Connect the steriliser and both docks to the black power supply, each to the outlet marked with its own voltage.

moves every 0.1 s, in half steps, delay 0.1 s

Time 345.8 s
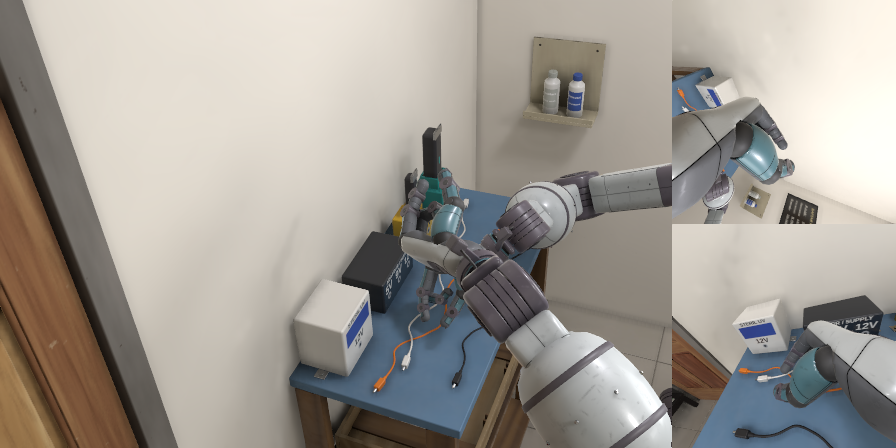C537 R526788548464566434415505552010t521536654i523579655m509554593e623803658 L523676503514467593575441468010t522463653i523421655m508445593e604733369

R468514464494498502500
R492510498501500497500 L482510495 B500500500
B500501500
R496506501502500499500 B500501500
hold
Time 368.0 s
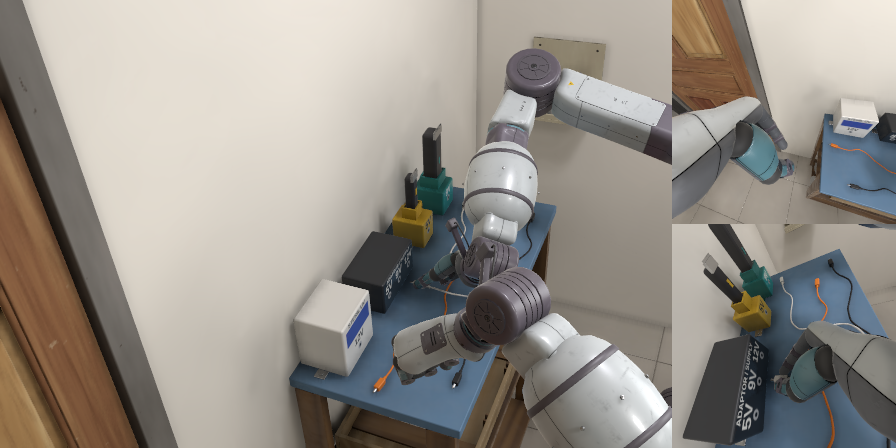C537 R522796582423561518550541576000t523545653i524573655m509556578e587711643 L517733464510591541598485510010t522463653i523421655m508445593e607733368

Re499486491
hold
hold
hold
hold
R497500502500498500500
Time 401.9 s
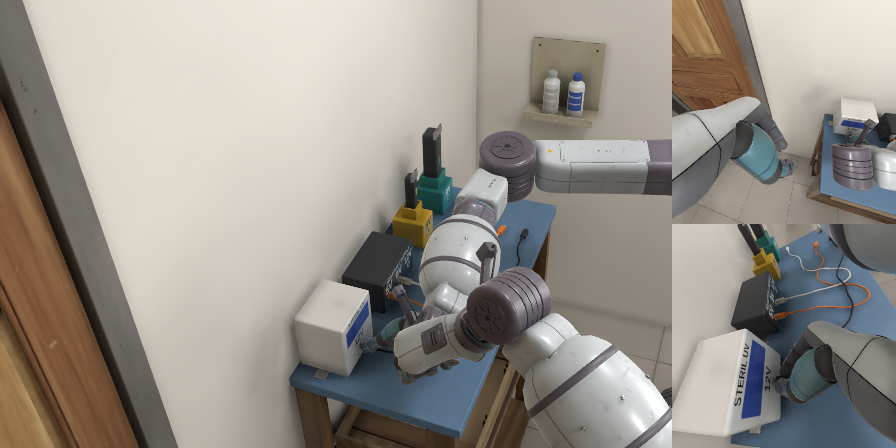C537 R492795538422559519550541576000t522545652i524573654m509556579e568739601 L517733464510591541598485510010t522463653i523421655m508445593e607732368

R486506505t504518494
R485506506
hold
hold
hold
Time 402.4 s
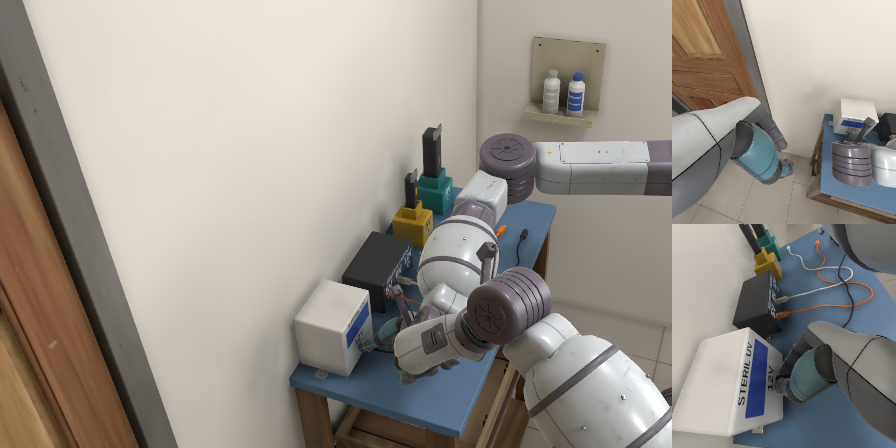C537 R491796538421559519550541576000t522545652i524573654m509556579e568739601 L517733464510591541598485510010t522463653i523421655m508445593e607732368

R496504501
R499504498
R501504497
R501502497
R501502497
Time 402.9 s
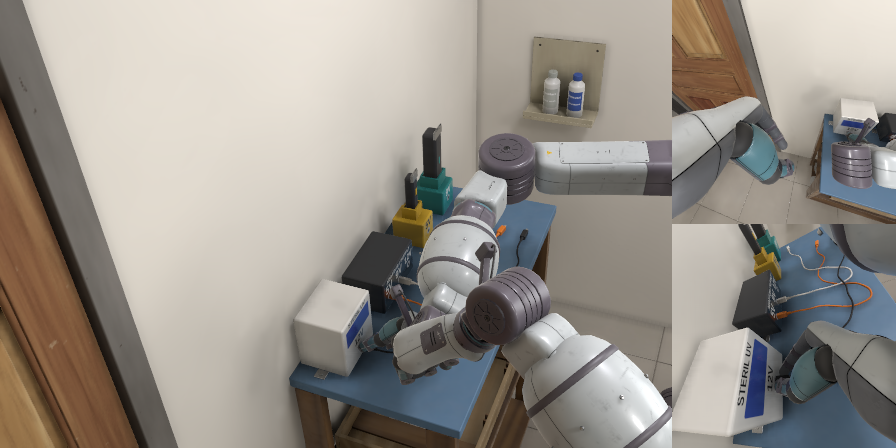C537 R491796538421559520550541576000t523545653i524572654m509556579e568739601 L517733464510591541598485510010t522463653i523421655m508445593e607732368

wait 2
Rt501509497i502490497
R499502498t499500500i500499500
Rt500499500i500501500
hold
R501498497t500499500i500500499
R508492494i500501500
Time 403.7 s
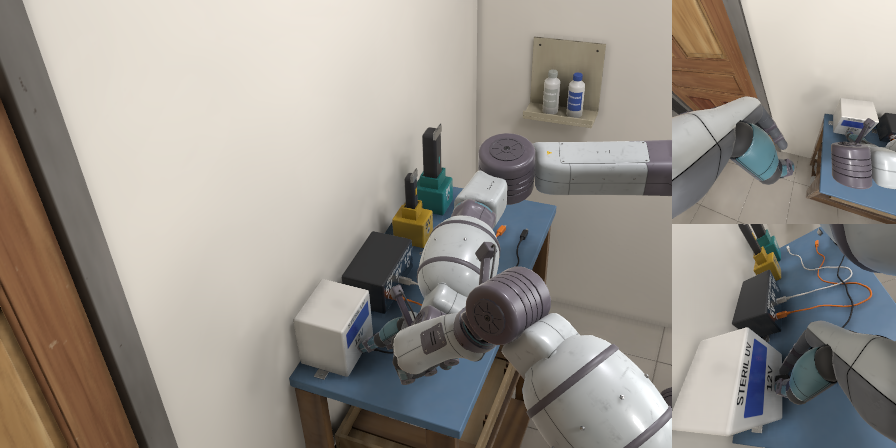C537 R491796538421559519550541576002t523543653i524575655m509556579e568739601 L517733464510591541598485510010t522463653i523421655m508445593e607732368

R522478490t500495500i499504500m500500501
R535464484t499494500i499505500m500500502
R549450476i499504499m500499509
R560442474i500501500m500499506e502446499
R566438479t499499500m500499509e504420499
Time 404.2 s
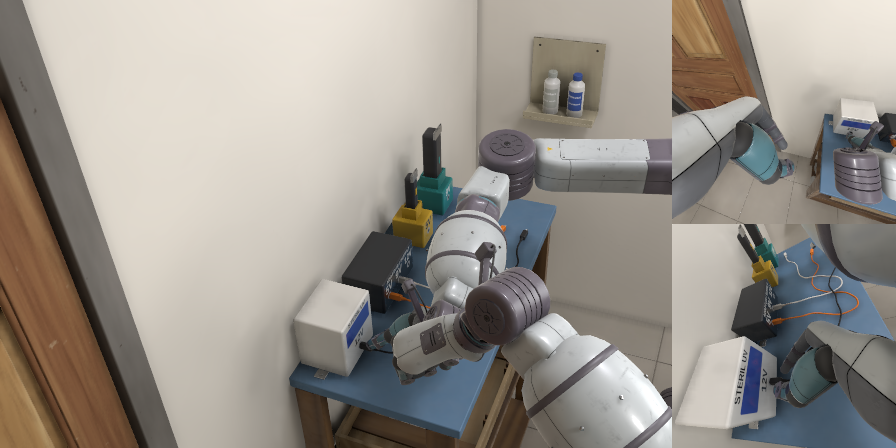C537 R498789534421559519550542576010t522538653i523580655m509555582e568736601 L517733464510591541598485510010t522463653i523421655m508445593e607732368

R567432488m500500507e510398500
R568432500e518378505
R564434509e527368501
R551446511e530384501
R536460510e526414499
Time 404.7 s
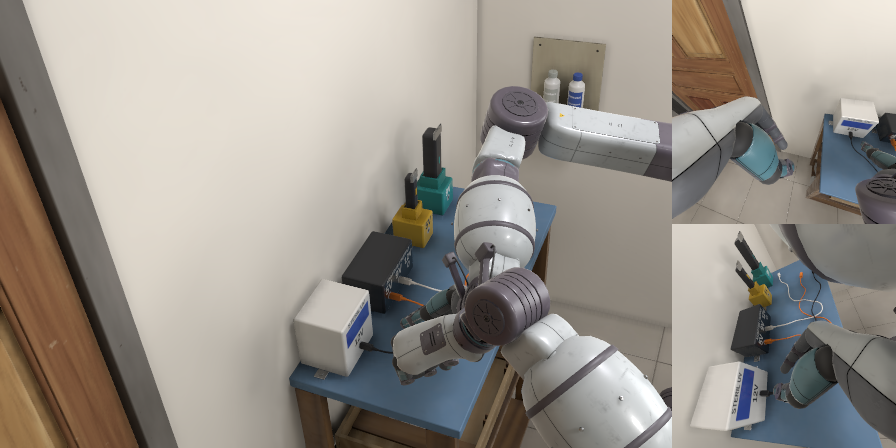C537 R517771532421558519549542577010t522537653i523579655m509555592e573703601 L517733464510591541598485510010t522463653i523421655m508445593e607733368

R522478507e519442496
R511488505e515458497
R504494502e508478497
hold
hold
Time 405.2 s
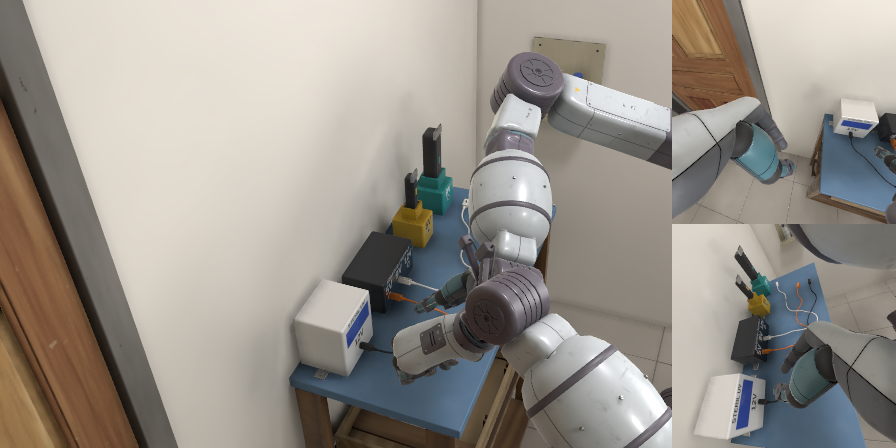C537 R521766534421559519550542576010t522537653i523579655m509555592e576694601 L517733464510591541598485510010t522463653i523421655m508445593e607733368

hold
B497498500
B488492500
B479485500
B475482500
B481486500
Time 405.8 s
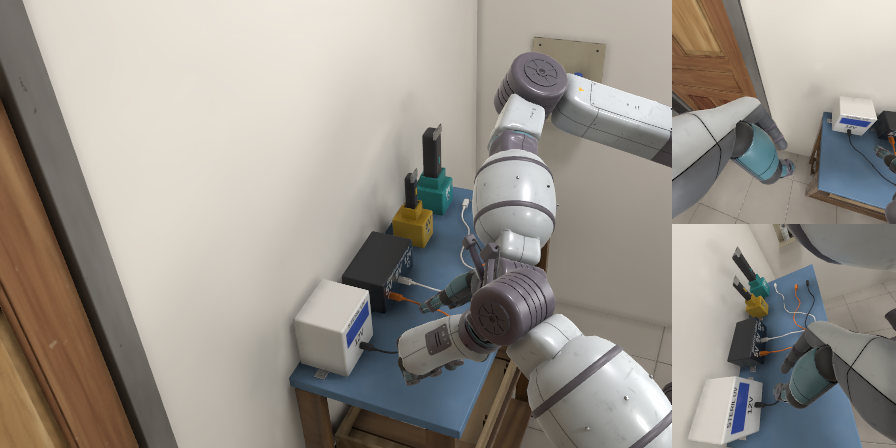C537 R527767536422559520550541576010t522537653i523579655m509555592e584694603 L522733466511591541598484510010t522463653i523421655m508445593e615733371

hold
hold
hold
hold
hold
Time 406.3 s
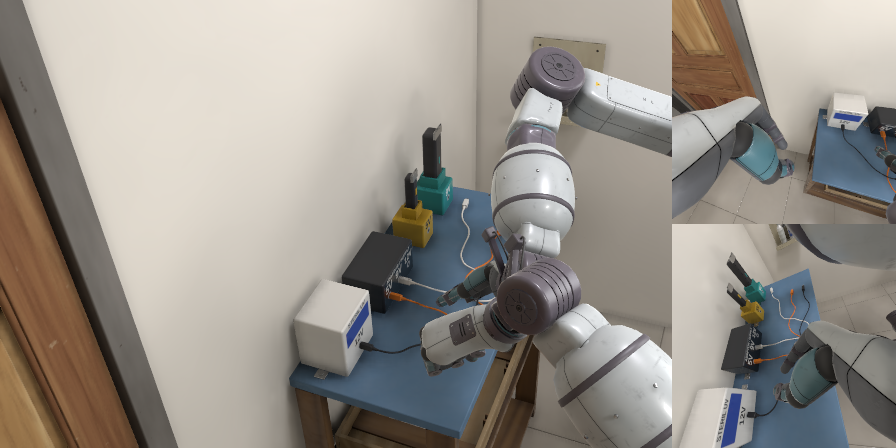C537 R531767537422559519550541576010t522537653i523579655m509555592e586694604 L526734467510591541598484510010t522463653i523421655m508445593e617733372

hold
hold
hold
hold
hold
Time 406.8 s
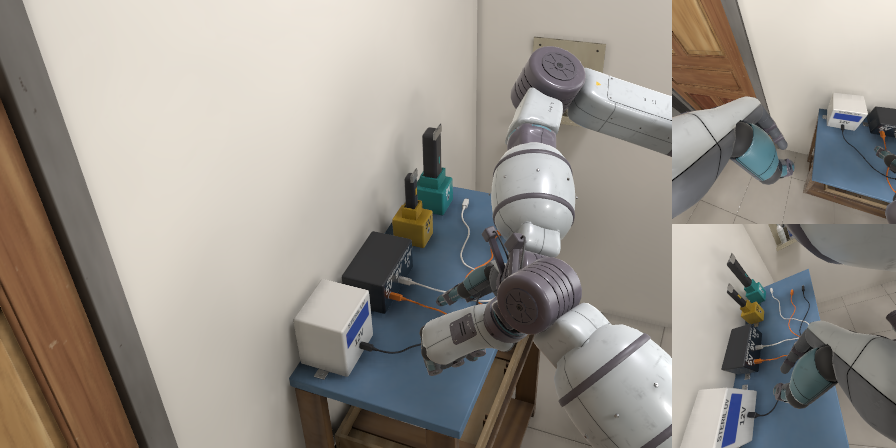C537 R532766537422559519550541576010t522537653i523579655m509555592e586694604 L527733468510591541598485510010t522463653i523421655m508445593e617733372

R507494514502496499500 L506504515
R515490533502492499500 L508512533503502501500
R524484564504484495500 L509526564507506500500
R534478588504476492500 L515534589510506500500
R540472601504474492500 L519540603510508500500
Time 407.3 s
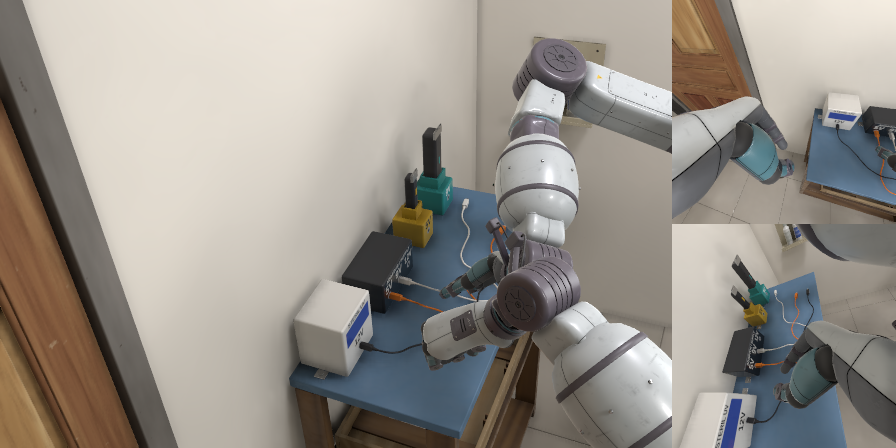C537 R535764546421560514544538581010t522537653i523579655m509555592e592690619 L529737477511589543599484507010t522463653i523421655m508445593e614733373

R540470601505474494500e568466618 L520540605510508500500
R539470599507474493500 L520542600510508500500
R538470598508474490500 L519540599511506502500
R539472599508474490500 L517540600513506501500e458502524
R540474601507474493500 L518540601513508501500e454502532
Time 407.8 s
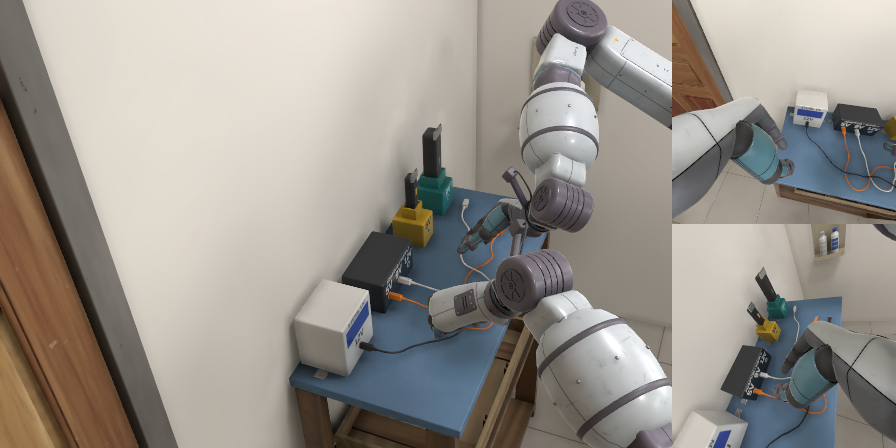C537 R546756571424565498525531592010t522537653i523579655m509555592e612684650 L534747504513585550599485499010t522463653i523421655m508445593e603735379

R540472601505474494500 L518540601510508500500
R539474599506474491500e620508609 L520542600510508500500
R537474601506474491500e630518605 L520542600511506502500
R537474601507474493500e636526596 L521540599513506501500
R538474598505474494500e633552593 L523540598510506500500
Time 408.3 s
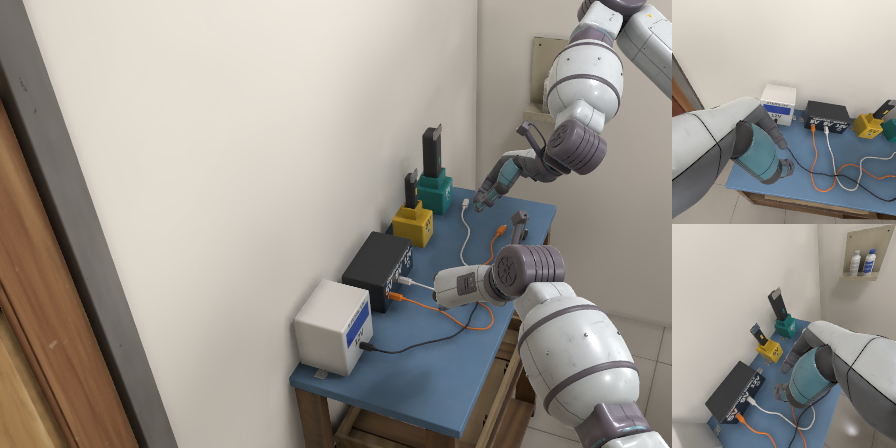C537 R556750597431571484504525597010t522537653i523579655m509555592e645687679 L539758531516580557599487491010t522463653i523421655m508445593e588739390

R536476596505476494500e622590591 L525540597510508500500
R536480599507474493500e618618584 L526540598510508500500
R534482600507474493500e619622572 L526540598510506500500
R535480602505474494500e627600551 L530540598511506502500
R535480602505474494500e628580536 L536538596511506502500
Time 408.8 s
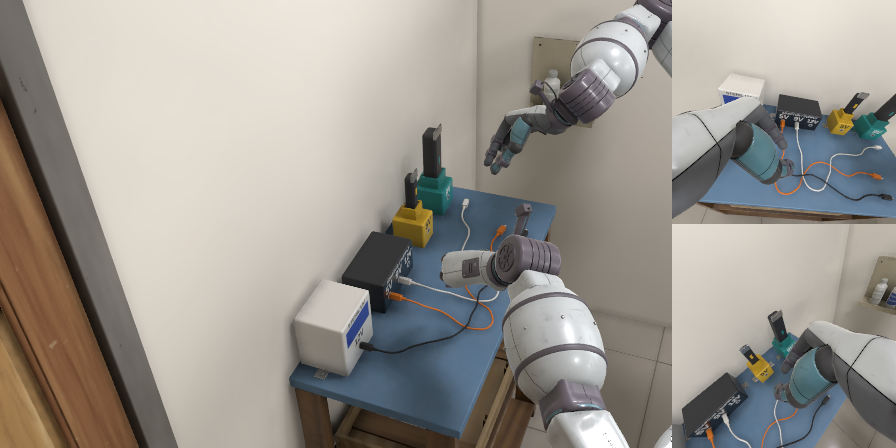C537 R566744622441576473482520596010t522537653i523579655m509555592e677713699 L545768557520575563598488484010t522463653i523421655m508445593e572747407

R537480601507472493500e626572525 L543538594510506500500
R537482601507472493500e618560514 L544536593510508500500
R537486603505472494500e613548503 L547540591510508500500
R535484602505472494500e603538498 L554536589511506502500
R537486601507474493500e588532494 L565536584510504500500
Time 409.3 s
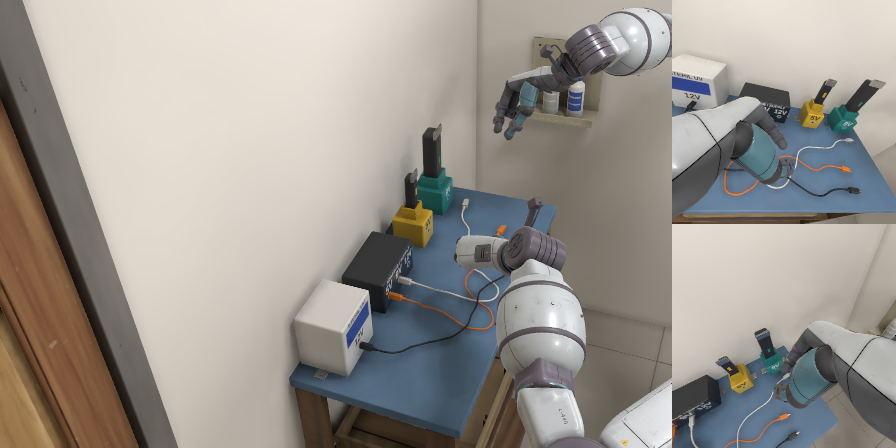C537 R575740646453581466462517591010t522537653i523579655m509555592e702726702 L556776580523570567597490477010t522463653i523421655m508445593e563755423

R537486601507474493500 L570532578510504500500
R536488599507472493500 L573532576508506502500
R534486600505472494500 L575532575507506500500e482552587
R534486600505472494500 L573536576507504500500e486552589
R535488602506474491500 L570540574506504501500
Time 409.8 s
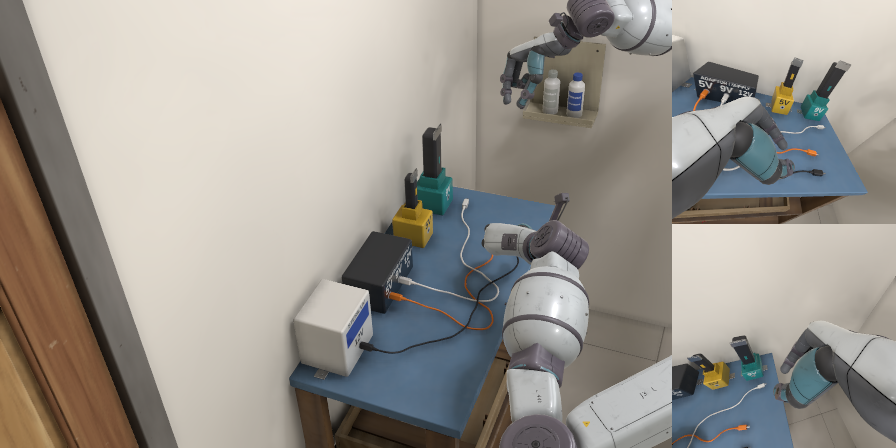C537 R586736675469586460440515578010t522537653i523579655m509555592e723734700 L576786603527564572595493471010t522463653i523421655m508445593e555772449

R534488600507474493500 L553544563
R535488597507474493500 L533544548503502501500
R528490580505478494500 L517534529
R518492555505484497500 L510522518
R511496531505490497500 L504510509
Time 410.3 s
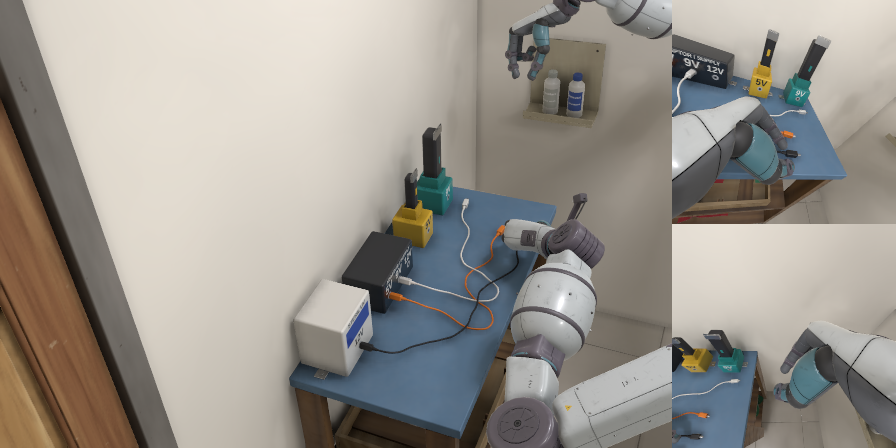C537 R595733699484590459425516564010t522537653i523579655m509555592e726734699 L586796616528563573595494469010t522463653i523421655m508445593e556783463

R508498519503494498500 L501506504
R502498511
hold
hold
hold
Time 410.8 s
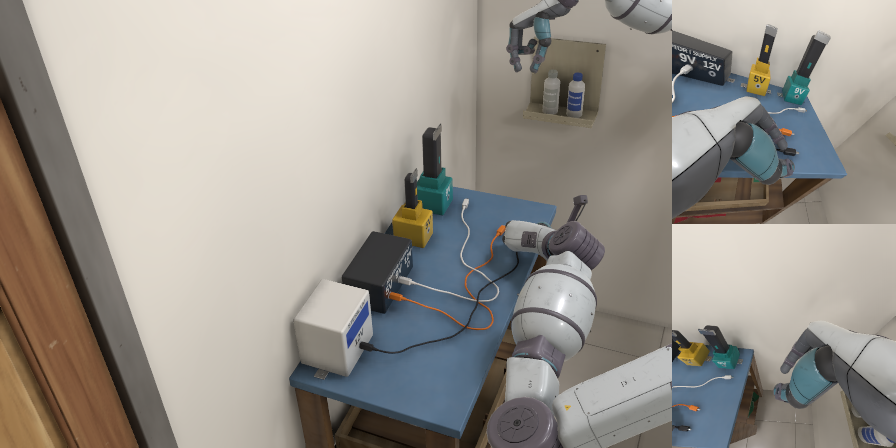C537 R597733703487591460423515561010t522537653i523579655m509555592e725734699 L586797617528563573595494469010t522463653i523421655m508445593e556784463

L497502507
L491506516
L486510526
L484514530
L488522528
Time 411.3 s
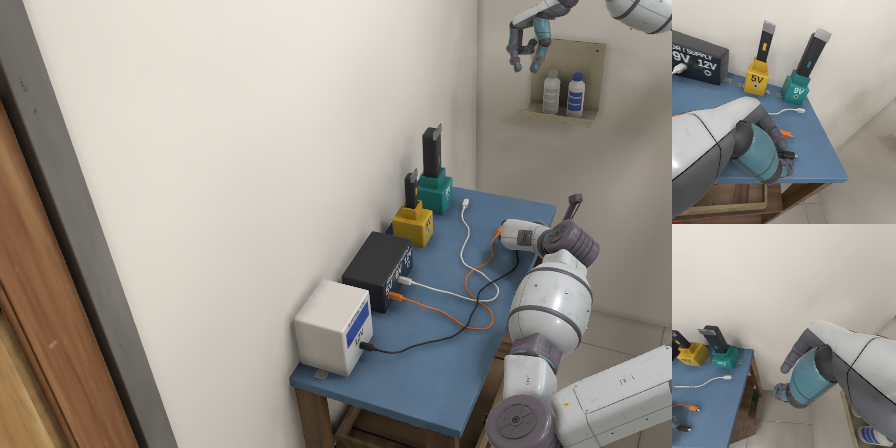C537 R597733703487591460423515561010t522537653i523579655m509555592e725734699 L584799622528563573595494469010t522463653i523421655m508445593e556784467

L493528522502500499500
L499528513
L501522504500500500500e502506503
L504520502
Lt499500500i499498501
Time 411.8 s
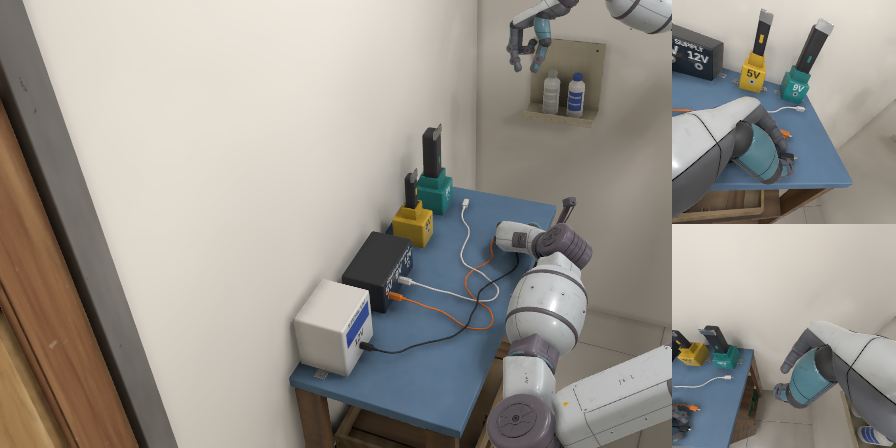C537 R597732702486591460423515561010t522537653i523579655m509555592e725734699 L583802625528562574595495469009t522463653i524422654m508445593e557787468

Li498497501
hold
Lt498500500
Li498496501
Li497496501
L506512501t497500500i497495501
L509504499
L509504499
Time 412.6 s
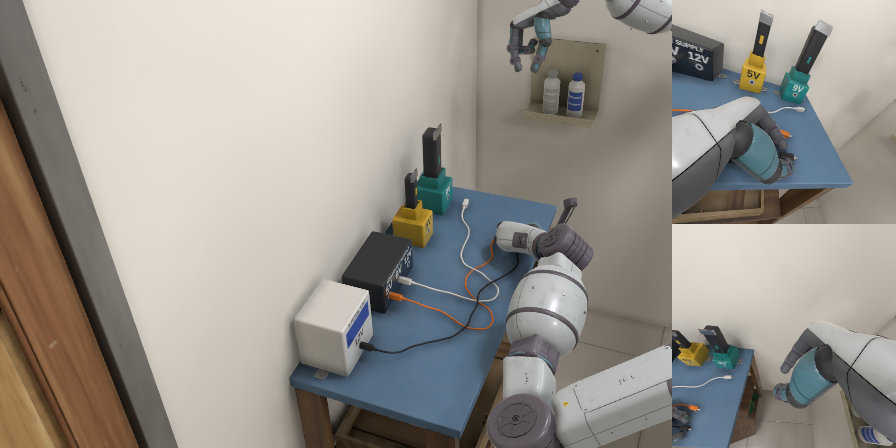C537 R597732703486591460423515561010t522537653i523579655m509555592e725734699 L583802625527562574595495469009t521463653i523421655m508445593e557787469

hold
Lt501500500
hold
R500502500 Lt501498500i499503500
Lt501495500i501507500
L502510499i501508499
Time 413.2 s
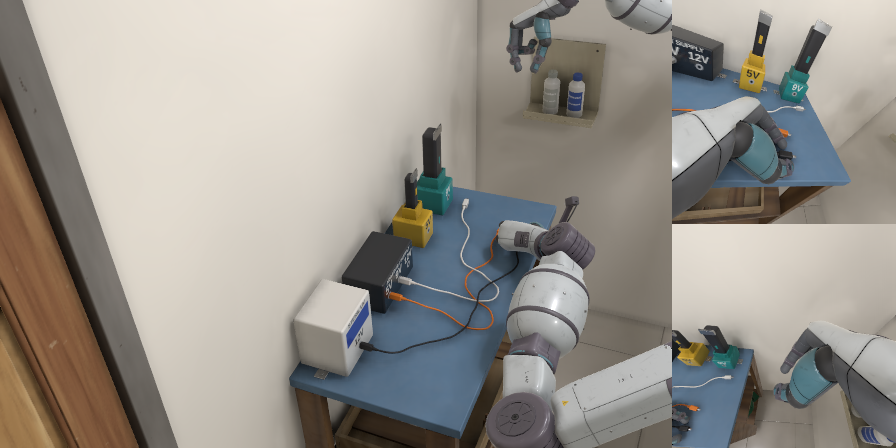C537 R597733703486591460423515561010t522537653i523579655m509555592e725734699 L584802624528562573595495469008t521461653i523420656m508445593e557787469

L503510501t500496500i501509499
Lt500496500i501508499
L503508501
hold
L501502502t500492497i501509497m500500497
L501496502t500485495i502516494m500501496
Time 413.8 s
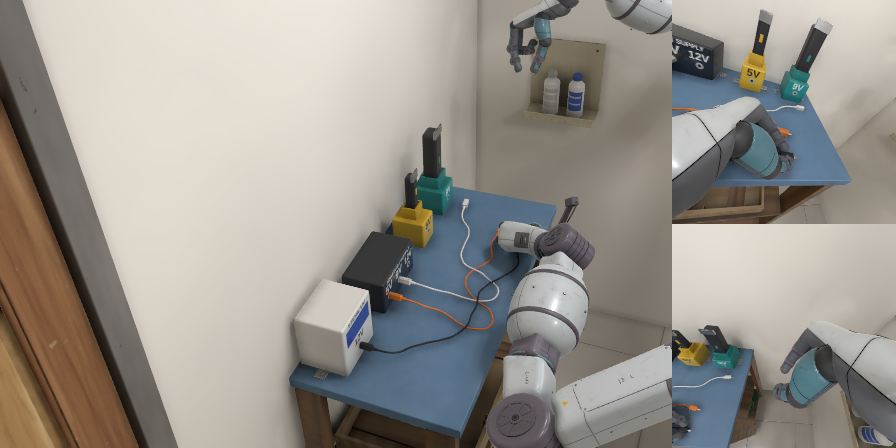C537 R597733702486591460423515561010t522537653i523579655m509555592e725734699 L584802624528562573595494469001t522457654i525427656m508445593e557787469

L501486502t501483494i503517493m500500496
L500476500t501489496i502511496m500500496
L502474499t501494498i501506498m500500496
L502480499i500506498m500500496
L500488500m500500496
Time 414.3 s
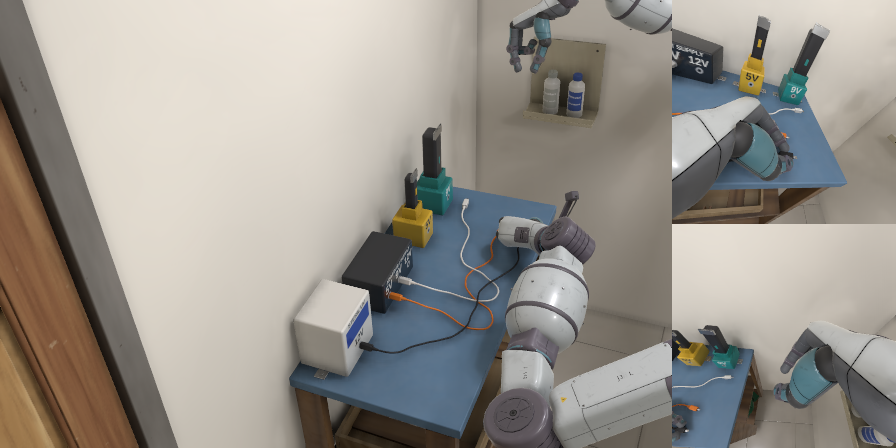C537 R597733703486591460423515561010t522537653i523579655m509555592e725734699 L584798624528562573595494469000t522457653i525429655m508446586e556784470

Lm500500496
hold
Lm500500497
L500498500t501492498i501507498m500499497
L500488500502494499500i501508498
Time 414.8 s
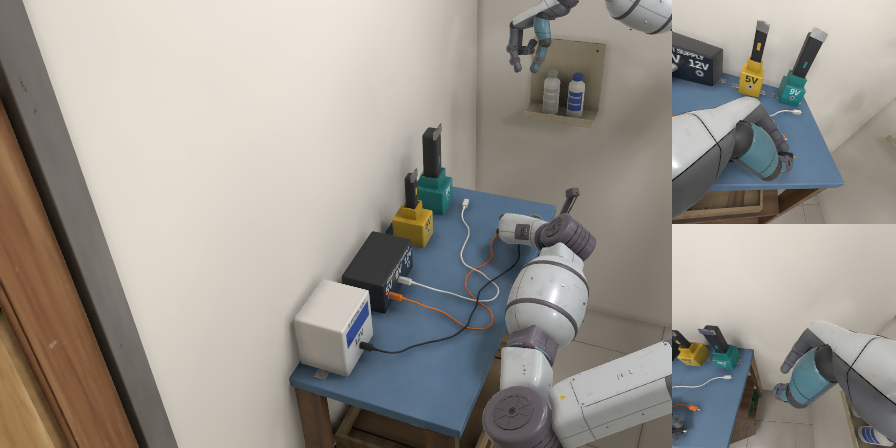C537 R597733703486591460423515561010t522537653i523579655m509555592e725734699 L584797624528562573595494469000t522457653i524428655m509445580e555784470

L499476498501488497500
L498464497501480494500t501492498
L494458492503472493500
L485466486503466493500t501489497i501510497
L474480479502464492500t501487496i502512496e501504523
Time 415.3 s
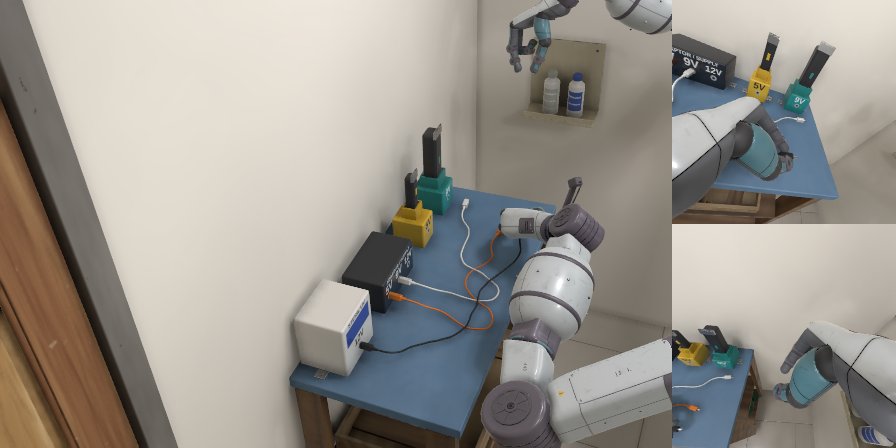C537 R597733703486591460423515561010t522537653i523579655m509555592e725734699 L583789623518560578598490484000t522457653i524428655m509445579e555785475

L466492475502462492500t502485495i503514495
L464498472502462492500t502483495i503516494
L464502472502462492500t503482494i503518493
L461504471502460492500t503481493i503519492e497494514
L458504470502460492500e483462511
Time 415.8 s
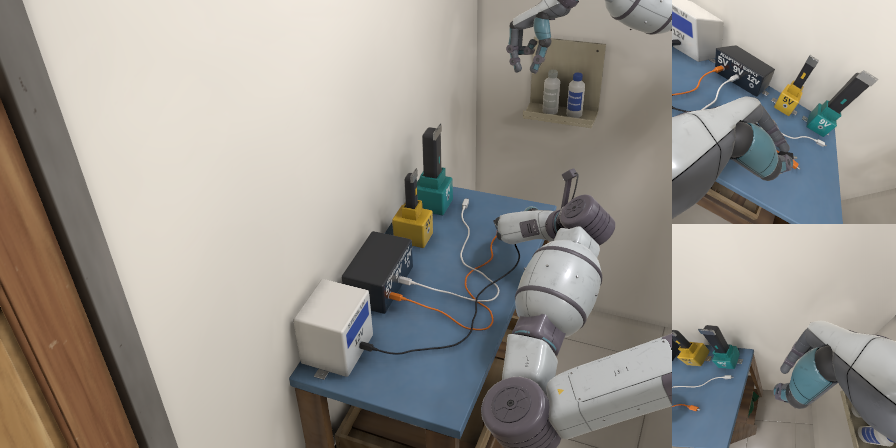C537 R597733703487591460423515561010t522537653i523579655m509555592e725734699 L573787616496557582597482517000t522456653i525429655m509445579e556786479

L458504470502460492500e475440510
L457508469500462490500e475434510
L458508470500462490500e476432511
L457508469500462490500e478432510
L455506470502462492500e482430517
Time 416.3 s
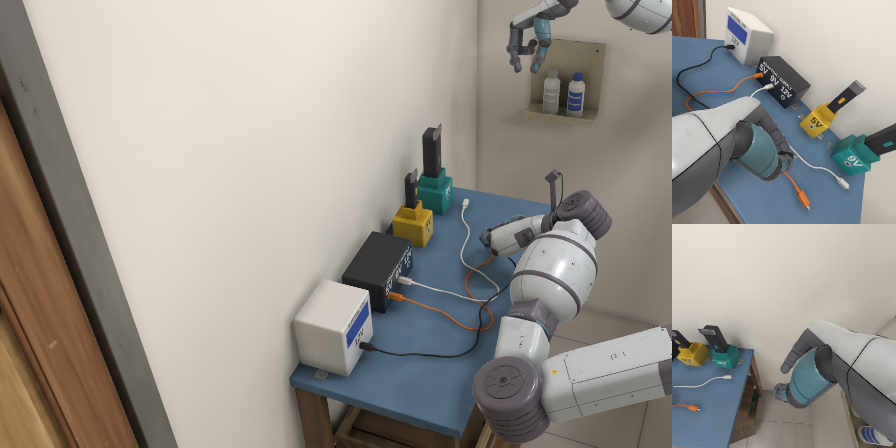C537 R597733703487591460423515561010t522537653i523579655m509555592e725734699 L561788608473556578584473548000t522456652i526429655m509445579e550770480

L455508470502462492500e485432517
L456508472500462490500e487436516
L456508472500462490500e488438515
L456508472500462490500e491438516
L455508473500462490500e493438514
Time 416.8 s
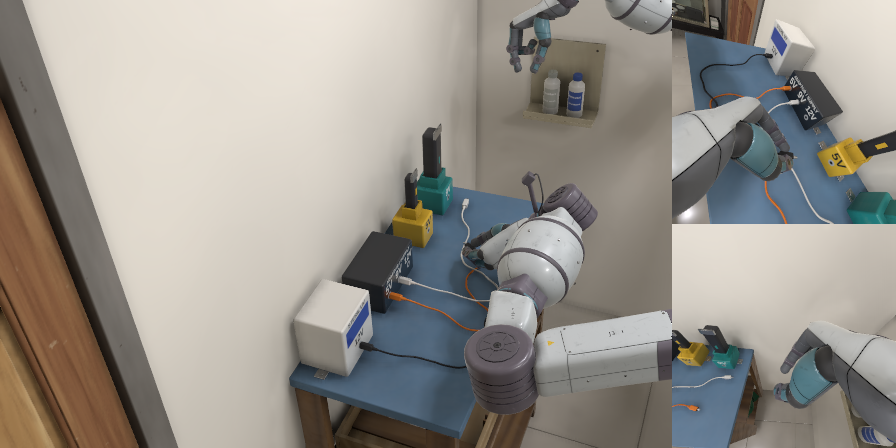C537 R597733703486591460423515561010t522537653i523579655m509555592e725734699 L549791600453557567560466572000t522456652i526429654m509445579e547754483

L453508474500462490500e494438516
L453510474500462490500e496440515
L451512475500462490500e497442514
L453516481502468492500e499450513
L458522488503474493500e500460514
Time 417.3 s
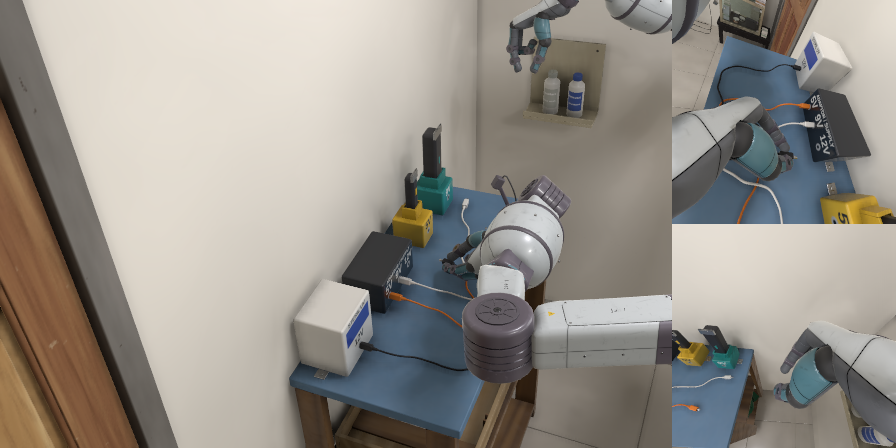C537 R597733703486591460423515561010t522537653i523579655m509555592e725734699 L536794592438561549530460587000t522456652i526429654m509445579e546739487

L464522498499486496500e501464516
L470520509t504481493i502518493e502464518
L480512509499500498500e501476509
L486504507e501490504
Lt503484495i501515495
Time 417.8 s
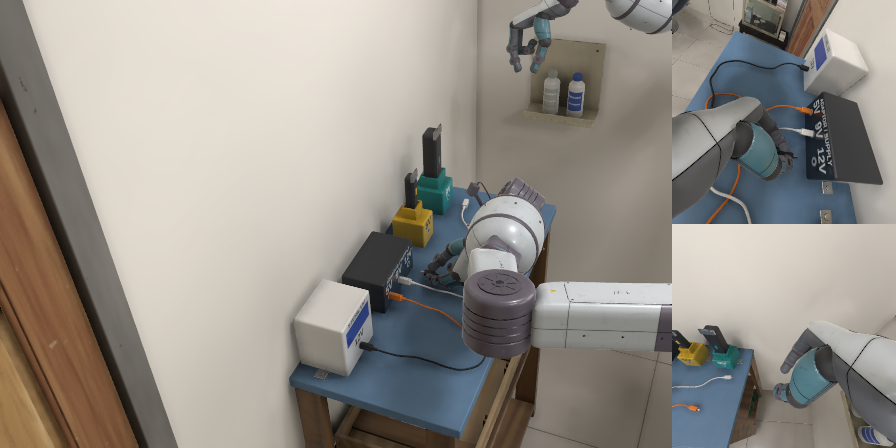C537 R597733703487591460423515561010t522537653i523579655m509555592e725734699 L528798592435562544521459589000t522456652i525429654m509445579e546732490

L496500501t503490497i501509497m500499499
Lt502492498i501507498
hold
Lt501492498
Lm500500501
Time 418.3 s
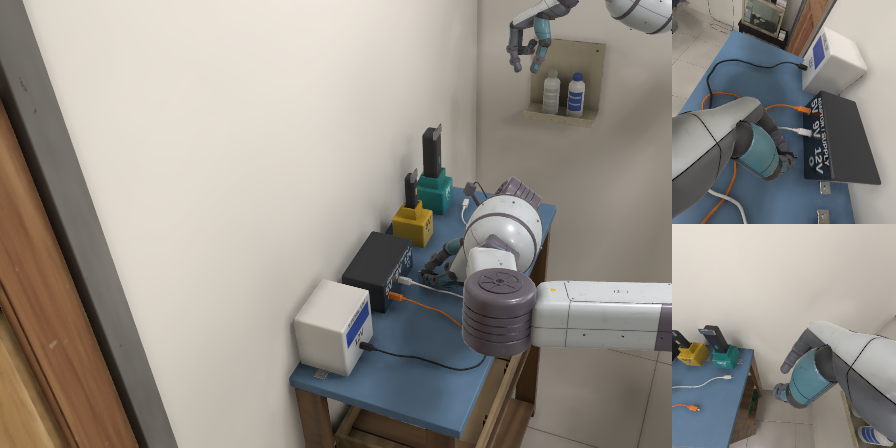C537 R597733703486591460423515561010t522537653i523579655m509555592e725734699 L527798593435562544521459589000t523457653i524428655m509444578e546732490

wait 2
L498496504501502502500
L493494507502504503500
L488490508502508503500
L487490509502508503500
L487490509502506503500
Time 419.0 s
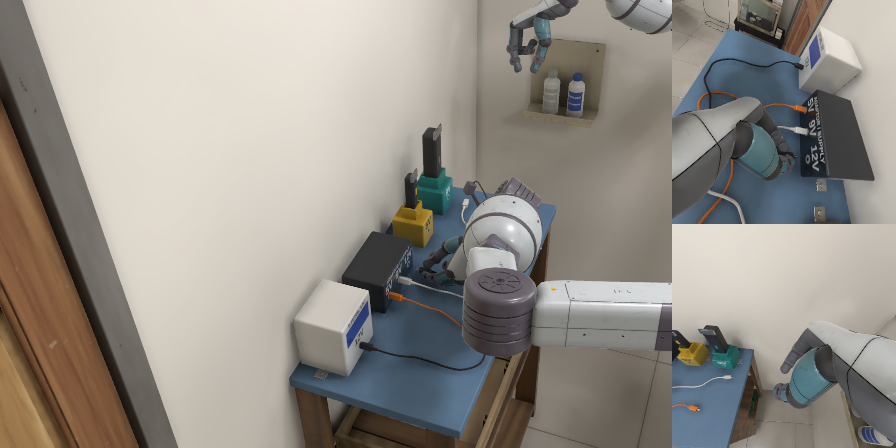C537 R597733703486591460423515561010t522537653i523579655m509555592e725734699 L525797594436561547525459587000t523457653i524428655m509444579e546731489

L486494507502504503500
L487496506501504502500
L492498503
L495500503
L495500503
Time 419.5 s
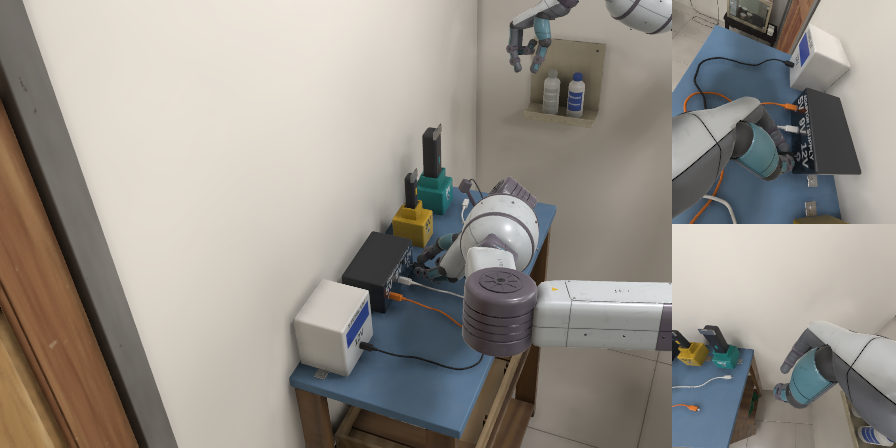C537 R597733703486591460423515561010t522537653i523579655m509555592e725734699 L522796596436559550529458586000t523457653i524428655m509444579e546731488

L493500505t500492498
L492500503
L492500503t500491497i501509497
L493500505t501489497i502512496
L492502506t501487496i502514495
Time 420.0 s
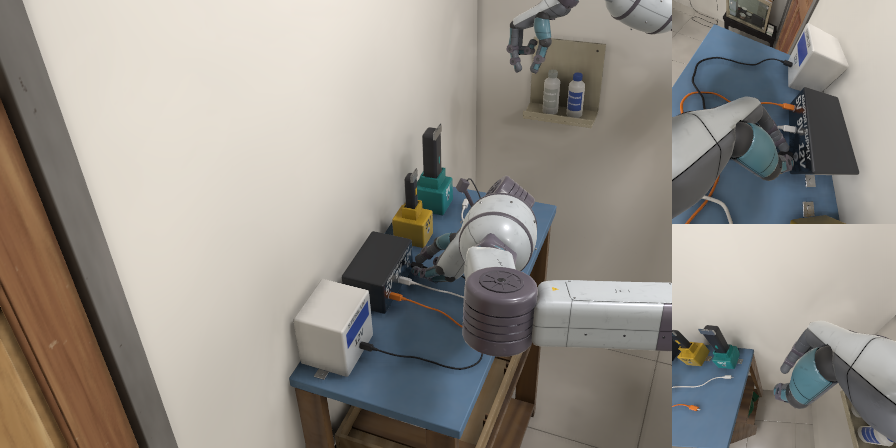C537 R597733703486591460423515561010t522537653i523579655m509555592e725734699 L521796596436559550529458586000t522456653i524428655m509444579e546731489

L490502507t502486495i503516494
L490504507t502484494i503518493
L490504507t503482494i504520493
L488504508
L488504511
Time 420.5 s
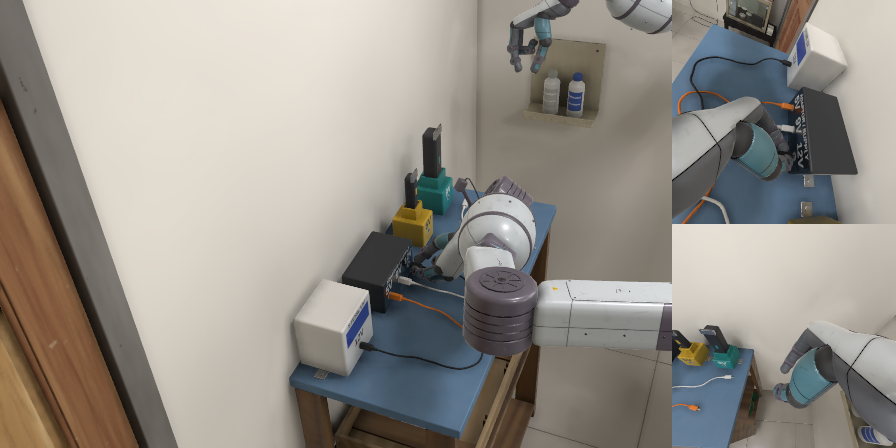C537 R597732702486591460423515561010t522537653i523579655m509555592e725734699 L520796597436559549528458586000t522455652i525428655m509444579e546731489

Li502521492
L490504510
hold
hold
L497502502t504488496i503516494
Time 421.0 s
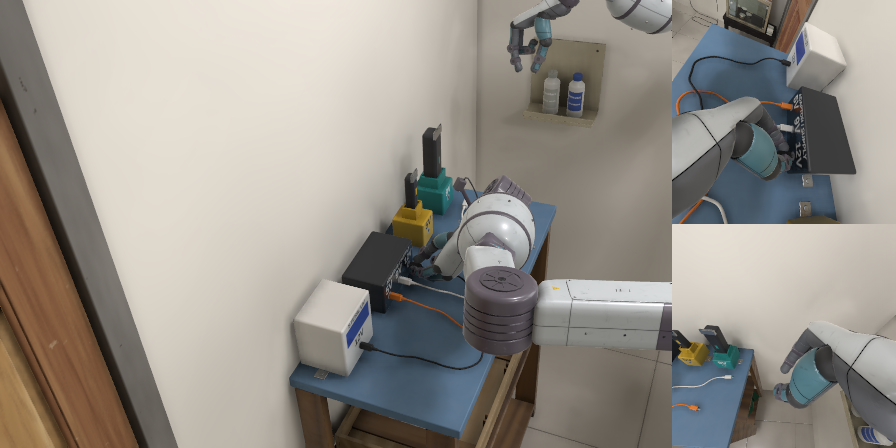C537 R597732702486591460423515561010t522537653i523579655m509555592e725734699 L520796597436559549528458586000t520454652i524427655m509444579e546731489

L501500502t501496499i501505499
L501500502t499500500i500499500
L501500502500500500500
L504504499499496498500t500501500
L509506499498492497500i500500499
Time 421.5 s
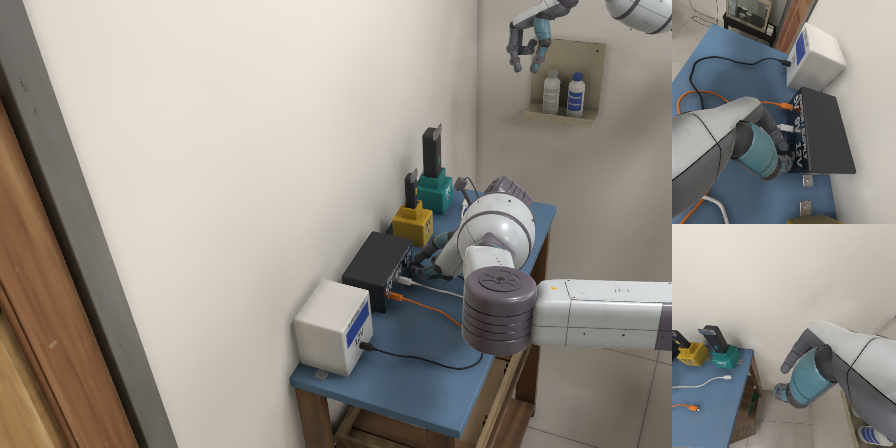C537 R597733703486591460423515561010t522537653i523579655m509555592e725734699 L520795597436559549528458586001t520456652i524425655m509444579e546731490

L510506500498492497500t500503500i499498500
L510506500498492497500t500502499i499497500
L507504500498494497500
Lt500501500m500500502
Lt501502501m500502508
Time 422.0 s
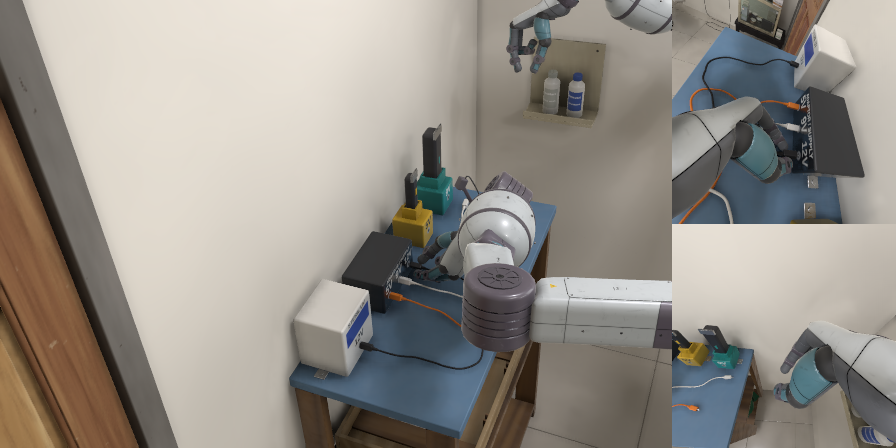C537 R597733703486591460423515561010t522537653i523579655m509555592e725734699 L522797597435562544521459589005t520459652i523423655m509444579e547732493

Lm500501506
Lt501502501i500502500m500501511
Lt501497501i501506500
hold
Lt500496500i501506500
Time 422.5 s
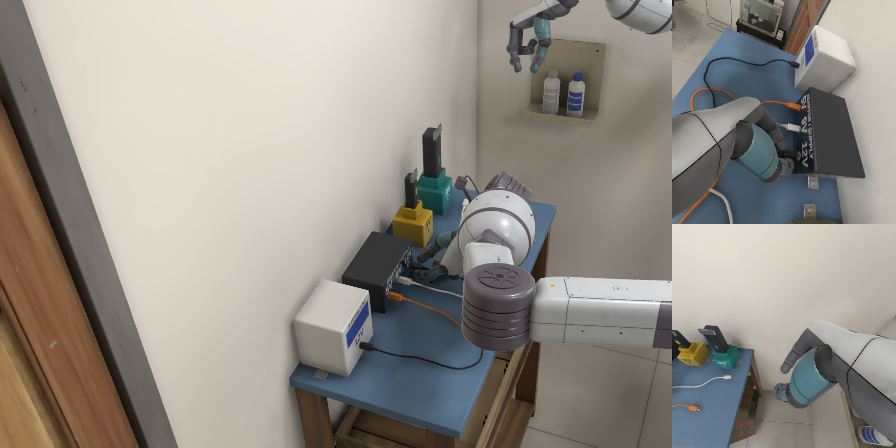C537 R597733703486591460423515561010t522537653i523579655m509555592e725734699 L522797597435562544521459589003t521459653i524426655m509446592e547732492

Lt500495500i500501500
Lt500495498i501507498
Lt502484495i503517494m500500497
Lt503475490i505527488m500501496
Lt503472489i505529487
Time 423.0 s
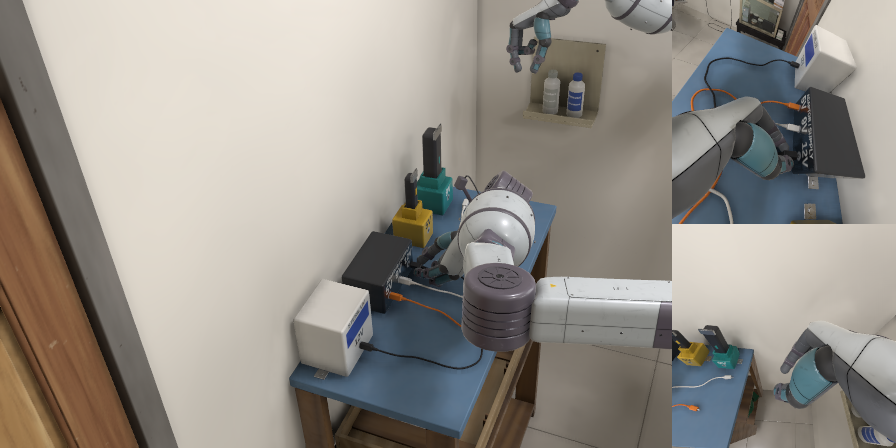C537 R597733703486591460423515561010t522537653i523579655m509555592e725734699 L522797597435562544521459589000t521456653i525429655m509445591e547732492

L500498500499500498500m500500496
L501498502498500497500m500500496
L499496503498500494500m500500496
L499496503m500500496
L496496505502498496500
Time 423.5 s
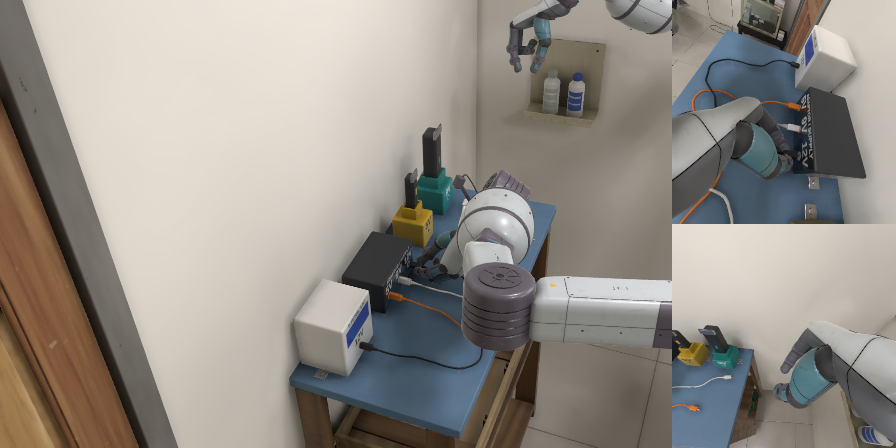C537 R597733703486591460423515561010t522537653i523579655m509555592e725734699 L522797597437565543520460589000t521455653i526429655m509446585e547732493

L495498506505494497500t504473489m500500496
L490500507507492495500
L488500508508492494500m500499497
L487500509508494494500
L483500511509494496500
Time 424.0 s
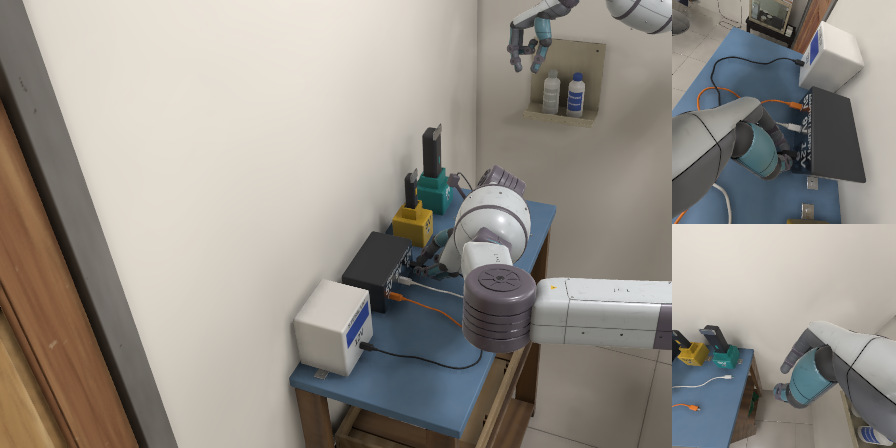C537 R597732702486591460423515561010t522537653i523579655m509555592e725734699 L522796597437565542513455588000t520454652i526428655m509445580e547734492

L481502511508492497500
L483504511507492495500t508475490m500499499
L486502512507494495500
L483502511t506476491i504530487
L483504511503498501500
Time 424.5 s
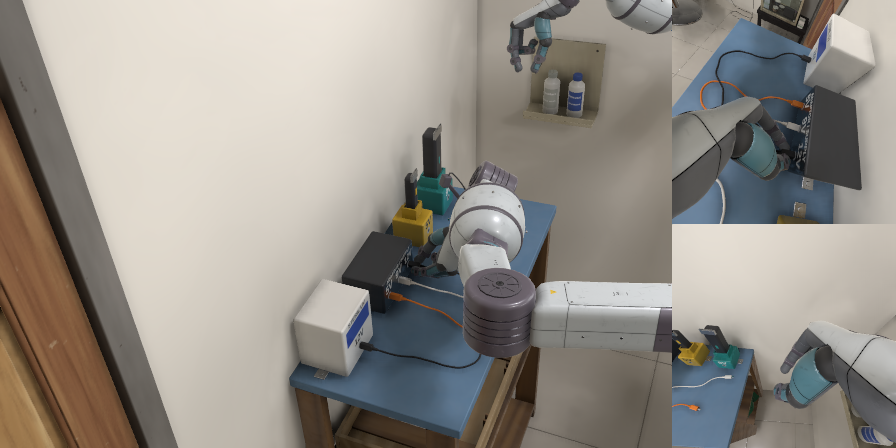C537 R597732702486591460423515561010t522537653i523579655m509555592e725734699 L520796598438566542505449586000t518452651i526427655m509444578e546735492

L483504514
hold
hold
hold
L490506510496508505500
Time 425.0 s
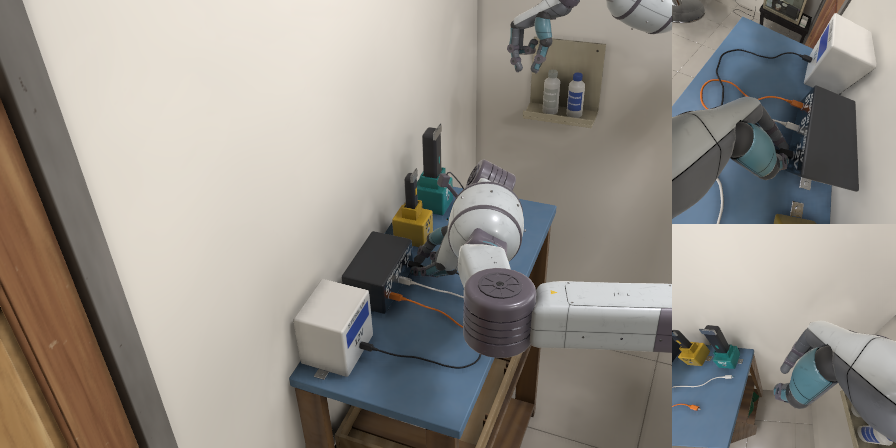C537 R597732702486591460423515561010t522537653i523579655m509555592e725734699 L520796598437565542504449586000t515450650i524425656m509444578e546735493

L493506507488516511500
L496504505485518513500
L501502504485518510500
L502502503490512507500
L504502502e501488504
